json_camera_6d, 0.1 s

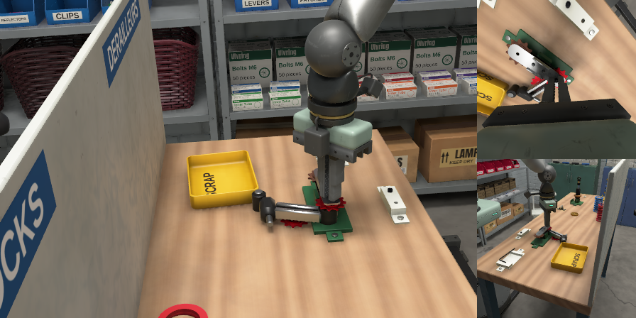R 141 48 914, 5 89 46, 70 29 -65, 6. Camera 529, -6 -89 -46
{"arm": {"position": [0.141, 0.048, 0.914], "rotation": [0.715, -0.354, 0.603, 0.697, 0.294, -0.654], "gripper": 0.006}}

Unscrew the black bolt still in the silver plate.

{"arm": {"position": [0.141, 0.049, 0.915], "rotation": [0.321, -0.447, 0.835, 0.945, 0.100, -0.310], "gripper": 0.000}}
